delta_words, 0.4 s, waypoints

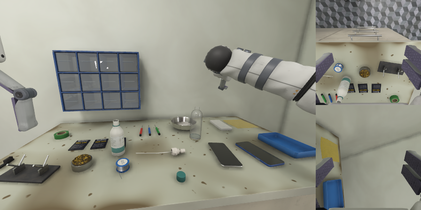R 315 -10 542, 65 14 75, 37 -92 -15, 120. L -254 77 165, 0 100 0, -99 0 -12, 120. Camera 306, 0 23 97, 100 0 0

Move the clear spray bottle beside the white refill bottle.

R left 2 down 4 near 2 ccw 1 tipleft 2 L up 1 tipaway 0
